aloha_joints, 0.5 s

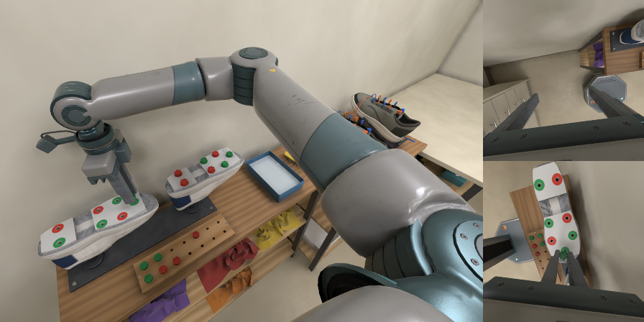R joints 94 15 -92 97 94 -89 13, 576 10 201, -1 0 -100, 93 -37 -1, 20. L joints 136 86 -120 115 100 -103 30, 428 534 295, 0 0 -100, 0 -100 0, 128. Torso joints 736. Base. Head -33 44. Camera 125 -42 657, 60 -40 -69, -55 -83 0
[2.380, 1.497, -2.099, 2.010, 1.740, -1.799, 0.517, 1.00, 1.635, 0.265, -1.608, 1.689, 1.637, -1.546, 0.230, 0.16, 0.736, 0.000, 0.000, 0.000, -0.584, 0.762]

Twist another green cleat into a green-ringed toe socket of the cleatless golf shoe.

[2.380, 1.498, -2.099, 2.010, 1.740, -1.799, 0.517, 1.00, 1.618, 0.265, -1.616, 1.676, 1.611, -1.530, 0.198, 0.00, 0.736, 0.000, 0.000, 0.000, -0.584, 0.762]
